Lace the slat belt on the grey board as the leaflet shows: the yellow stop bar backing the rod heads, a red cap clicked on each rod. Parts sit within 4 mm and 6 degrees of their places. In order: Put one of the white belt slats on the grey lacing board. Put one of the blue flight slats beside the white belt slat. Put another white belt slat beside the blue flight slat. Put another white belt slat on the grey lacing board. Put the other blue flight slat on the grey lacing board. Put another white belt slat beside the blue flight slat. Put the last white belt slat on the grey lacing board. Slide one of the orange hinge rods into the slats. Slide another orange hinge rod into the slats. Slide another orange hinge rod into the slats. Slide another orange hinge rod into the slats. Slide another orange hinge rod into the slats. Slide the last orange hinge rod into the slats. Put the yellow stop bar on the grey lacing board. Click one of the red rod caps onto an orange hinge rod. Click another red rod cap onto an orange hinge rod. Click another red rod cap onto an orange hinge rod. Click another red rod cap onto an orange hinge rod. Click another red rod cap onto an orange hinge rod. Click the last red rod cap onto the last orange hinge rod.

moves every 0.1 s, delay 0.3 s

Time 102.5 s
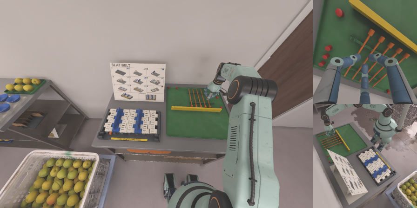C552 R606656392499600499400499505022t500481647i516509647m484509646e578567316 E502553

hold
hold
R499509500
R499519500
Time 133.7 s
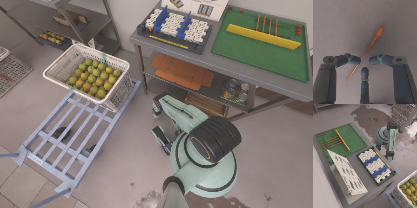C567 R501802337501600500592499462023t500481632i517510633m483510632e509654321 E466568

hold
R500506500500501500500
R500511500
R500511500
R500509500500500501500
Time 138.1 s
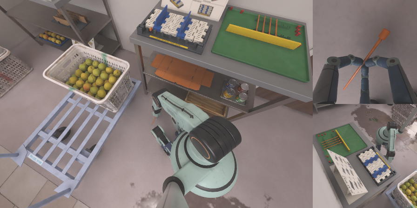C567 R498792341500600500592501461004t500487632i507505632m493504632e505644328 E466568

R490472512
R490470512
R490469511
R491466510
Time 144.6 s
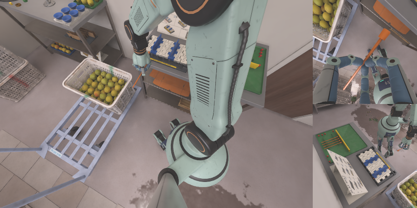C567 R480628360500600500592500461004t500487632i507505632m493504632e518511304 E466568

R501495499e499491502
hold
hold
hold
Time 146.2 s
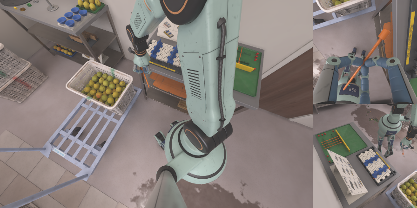C567 R479637368501600501580499560004t500487632i507505632m493504632e513517313 E466568

R499512513500448500500
R498512513501449500500
R499512513501449500500
R499511513500448499500
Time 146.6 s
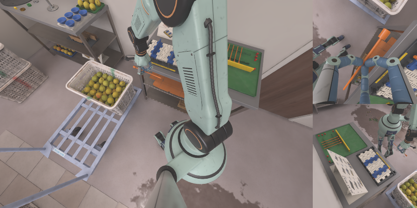C567 R479642373501600500525499597004t500487632i507505632m493504632e511522318 E466568

R499511513500449499500
R500513513500449499500
R501518516500455499500
R502524519500467500500
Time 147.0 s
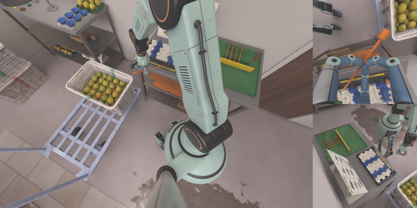C567 R478647379501600501450500587004t500487632i507505632m493504632e509526323 E466568

R503526519500481500500
R504523516
R503515510501499500500
R502508505
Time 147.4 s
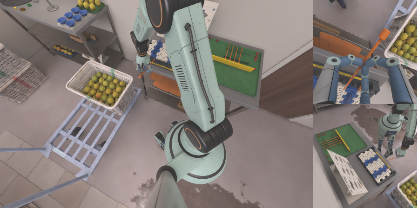C567 R479656386501600501410501545004t500487632i507505632m493504632e507535331 E466568

hold
hold
hold
R502500505
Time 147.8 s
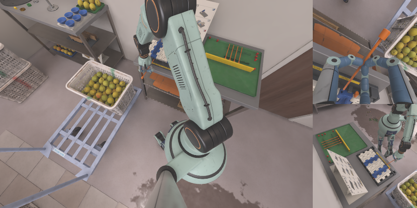C567 R480662390501600501409501542004t500487632i507505632m493504632e507538334 E466568

R504501510500499500500
R505501512
R505500510
R503500506
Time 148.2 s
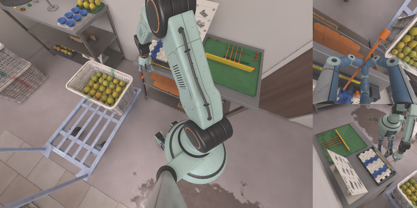C567 R481662392501600501409500541004t500487632i507505632m493504632e507539335 E466568

hold
hold
hold
R503500507
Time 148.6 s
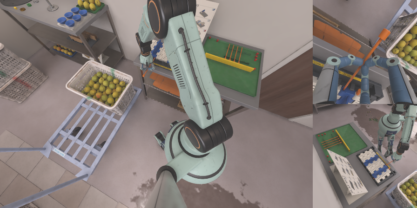C567 R482662395501600501409501541004t500487632i507505632m493504632e508541336 E466568

R507500515
R510500519
R510500520
R509500520
R509500520
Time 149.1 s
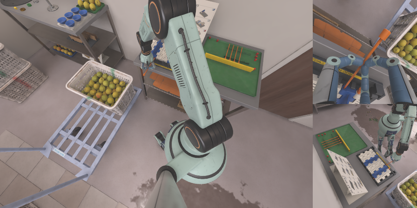C567 R485662400501600501409501541004t500487632i507505632m493504632e509543339 E466568

R509501519
R508500517
R505500510
hold
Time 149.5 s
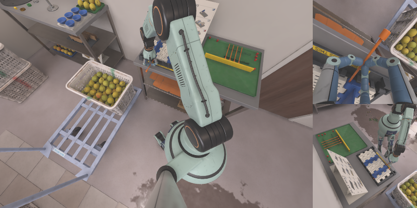C567 R489662409501600501409501541004t500487632i507505632m493504632e511548343 E466568

hold
hold
Rt500502499i498498499m502499499
R499500499t500499500i499500500m501500500
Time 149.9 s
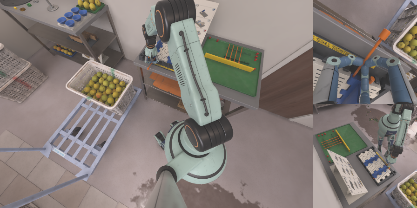C567 R490662411501600501409501541004t500487632i507505632m493504632e512549344 E466568

Rt500498500i502501500m498501500
Rt500496500i504502500m496502500
Rt500492501i509505500m491505500
Rt500493500i509505500m491505500
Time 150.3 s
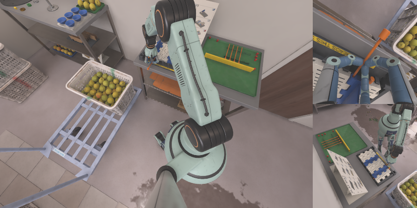C567 R490662411501600501409501541006t500485633i507505633m493505633e512549344 E466568

Rt500498500
R500498499i503501500
R499489498
R497481494500498500500
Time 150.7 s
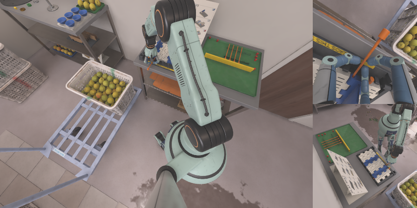C567 R490662411501600501409501541023t500478633i516510632m484510632e512549344 E466568

R489479482500490500500
R481481470499481500500
R477484463499476500500
R477486462499475501500
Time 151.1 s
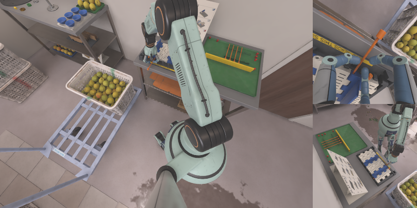C567 R488655407501600502406500535024t500480633i517510632m483510632e512543340 E466568

R479488466499477501500
R484491474499483500500
R491495486499491500500
R497498496499497500500
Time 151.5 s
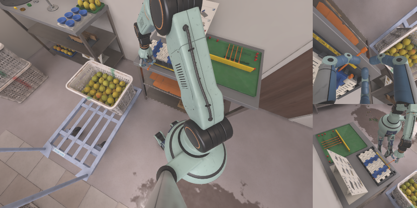C567 R479650393500600501400500504024t500480633i517510632m483510632e509533330 E466568

hold
hold
Ri501500501m500500501
Rt500493506i507504506m494503506
